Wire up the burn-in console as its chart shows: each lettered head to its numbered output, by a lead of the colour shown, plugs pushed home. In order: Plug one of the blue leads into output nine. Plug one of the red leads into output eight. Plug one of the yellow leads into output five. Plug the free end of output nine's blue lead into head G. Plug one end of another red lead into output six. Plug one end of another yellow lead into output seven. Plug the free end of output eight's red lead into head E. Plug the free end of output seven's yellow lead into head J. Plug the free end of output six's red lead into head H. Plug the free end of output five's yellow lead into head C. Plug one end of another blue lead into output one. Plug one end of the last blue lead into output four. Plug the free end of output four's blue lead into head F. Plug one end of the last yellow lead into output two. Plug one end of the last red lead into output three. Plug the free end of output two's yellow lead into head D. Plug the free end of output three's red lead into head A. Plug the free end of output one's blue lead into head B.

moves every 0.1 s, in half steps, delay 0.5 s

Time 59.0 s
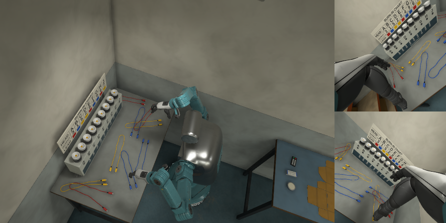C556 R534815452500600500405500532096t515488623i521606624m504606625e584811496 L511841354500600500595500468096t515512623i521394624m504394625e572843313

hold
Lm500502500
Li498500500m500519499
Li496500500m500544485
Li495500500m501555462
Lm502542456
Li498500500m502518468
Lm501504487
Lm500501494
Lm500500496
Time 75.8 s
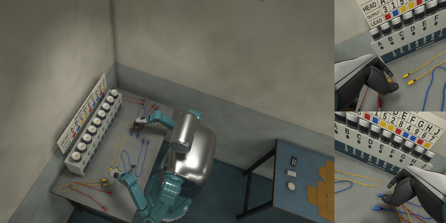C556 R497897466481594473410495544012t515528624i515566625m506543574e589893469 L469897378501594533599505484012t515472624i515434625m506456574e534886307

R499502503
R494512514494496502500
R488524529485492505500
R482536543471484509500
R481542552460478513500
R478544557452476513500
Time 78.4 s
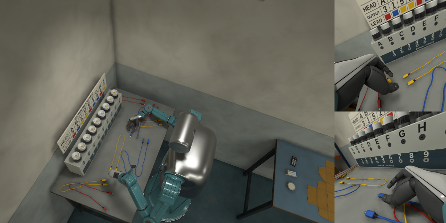C556 R486925475489556418401500514011t515528624i516565626m506543574e577890478 L469897378501595533599505484012t515472624i515434625m506456574e534886307

Rt501510497i502489496m500500498
Rt502521492i504480491m500500497
Rt503528488i505474487m500500497
Rm500500497
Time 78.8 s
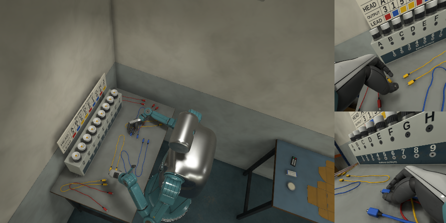C556 R485928472489556418401500514003t515533624i516558626m506543574e577890477 L469897378501594533599505484012t515472624i515434625m506456574e534886307

R500490500t505525490i501474487m500500497
R502468499499502498500t507525490m500500497
R502450499499510492500m500500497
R502442499497526484500
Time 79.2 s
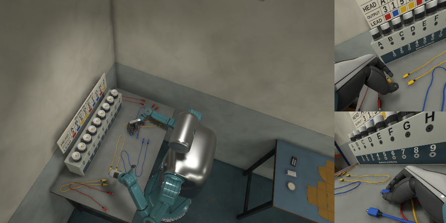C556 R485928472489556418401500514000t515535624i520556625m506543572e577890477 L469897378501594533599505484012t515472624i515434625m506456574e534886307

R502440499493540477500t507526489m500500497
R504442499490546474500
R500442500487548473500i505475488m500500497
R495444504485548473500e505506484
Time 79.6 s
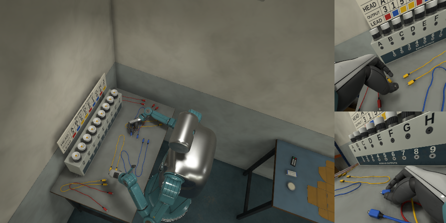C556 R486923472488556418401501515000t513535624i516556625m506544569e579890477 L469897378501595533599505484012t515472624i515434625m506456574e534886307

R487446506483548474500e492502494
R478452509480548477500t506526489m500501498e475500493
R468458512478548478500e465498501
R462464514477548480500e461494515
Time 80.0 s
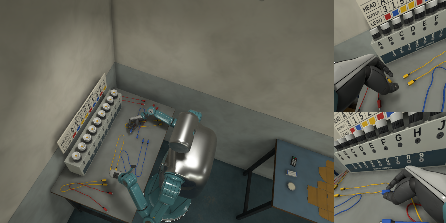C556 R486911472475555421411519541000t514535624i516556625m506544566e586892473 L469897378501594533599505484012t515472624i515434625m506456574e534886307

R459470515476548483500e456492514
R455476516474548483500e450490507
R452484515472548486500e450488507
R450490514473548488500e454486513
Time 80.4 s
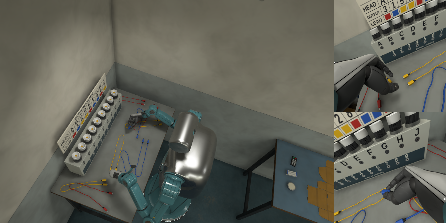C556 R482900474457552426435539565001t515535624i516556625m507544563e582892472 L469897378501594533599505484012t515472624i515434625m506456574e534886307

R452498515472546492500e460486513
R454510514473544494500e468486512
R462522512478536496500e479492507
R476530510487522498500e491498497
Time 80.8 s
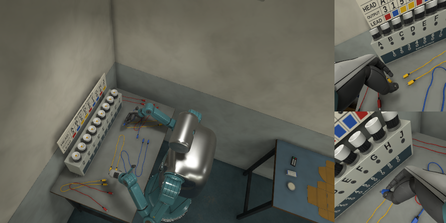C556 R471894478437545437470561573001t516535624i516556625m507545563e572890474 L469897378501595533599505484012t515472624i515434625m506456574e534886307

R489530506e499502492
R494520502e503502495
R498512501
R500504500500502500500
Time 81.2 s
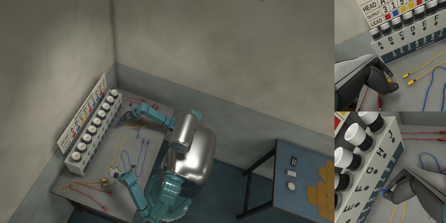C556 R461895481423539449493574567001t516535624i516556625m507545563e566888477 L469897378501595533599505484012t515472624i515434625m506456574e534886307

hold
hold
hold
B501501497
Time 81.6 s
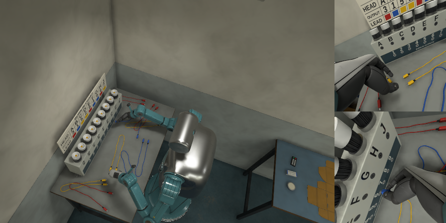C556 R459900482420537452497577564001t516535624i516556625m507545563e565888476 L469897378501595533599505484012t515472624i515434625m506456574e534886307

B503506485
B506514468
B510521452
B513525441
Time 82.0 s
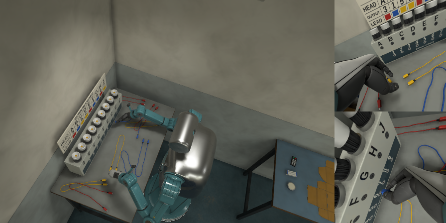C556 R459900482420537453498577564001t516535624i516556625m507545563e565888475 L469897379501594533599505484012t515472624i515434625m506456574e534886307

B514527436
B514527436
B513525441
B510520451
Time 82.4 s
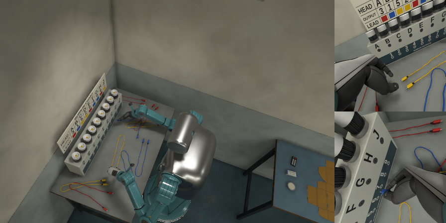C556 R465900490415537462505577564001t516535624i516556625m507545563e569888472 L463897386504595532596505473012t515472624i515434625m506456574e522886308

B507514465
B503507483
hold
hold
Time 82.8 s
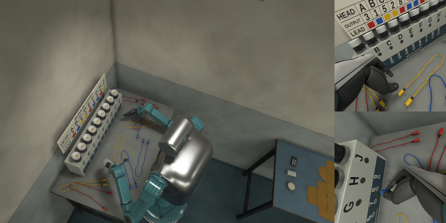C556 R475900501410537479517577562001t516535624i516556625m507545563e575888464 L455897399510595531590505456012t515472624i515434625m506456574e498886312

hold
hold
hold
hold
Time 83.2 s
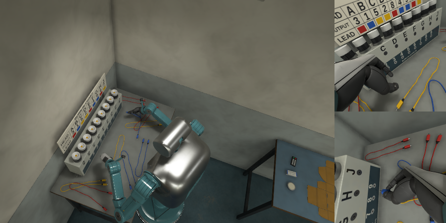C556 R479900504409537483520577561001t516535624i516556625m507545563e577888461 L453897403512595530587505452012t515472624i515434625m506456574e490886314

R494516502
R484536505e502496509
R470554510e493492518
R457564516e478488517
R446560518e466482521
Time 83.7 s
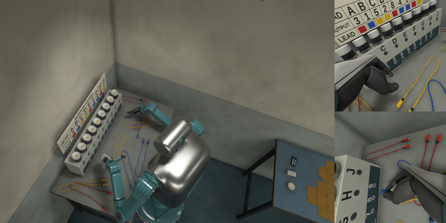C556 R479900504409537483520577561001t516535624i516556625m507545563e577888462 L453897403512594531587505452012t515472624i515434625m506456574e490886314

R443548518e457476523
R455530514e462478519
R469514509e472482513
R482504506e484488512
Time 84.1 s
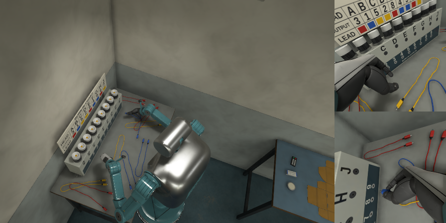C556 R473910506409537483520577561001t516535624i516556625m507545563e575887464 L454897403512595531587505452012t515472624i515434625m506456574e490886314

R488502504e491490512
R494502502t503526489
hold
hold
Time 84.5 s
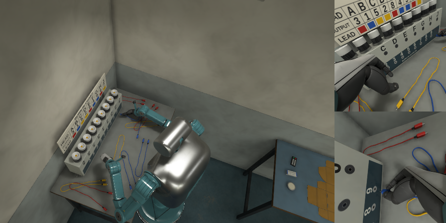C556 R464917509409537483520577561001t516535624i516556625m507545563e567882468 L453897403512595531587505452012t515472624i515434625m506456574e490886314

hold
hold
hold
R501504502500508503500
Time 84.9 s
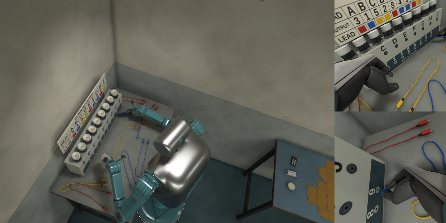C556 R462917510409537483520577561001t516535624i516556625m507545563e566881470 L453897403512595531587505452012t515472624i515434625m506456574e490886314

R501506502501514504500
R500504500501510504500
R498502501
R495500504
